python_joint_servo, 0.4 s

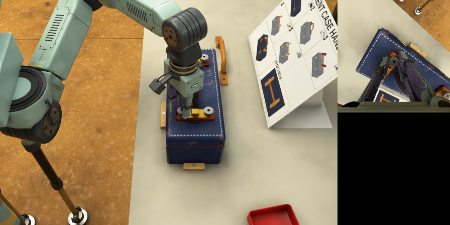R joints -70 113 67 120 59 97 94, 591 20 964, 0 0 -100, -51 86 0, 22. Torso joints 578. Base. Camera 521 -524 1639, 4 62 -78, 100 -8 -1
arm.servo_j([-1.226, 1.964, 1.168, 2.086, 1.031, 1.696, 1.635])
arm.gripper.move(0.022)
torso.move(0.578)
base.move(0.000, 0.000, 0.000)

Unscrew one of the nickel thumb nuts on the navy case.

arm.servo_j([-1.193, 1.892, 1.135, 2.090, 1.072, 1.762, 1.863])
arm.gripper.move(0.037)
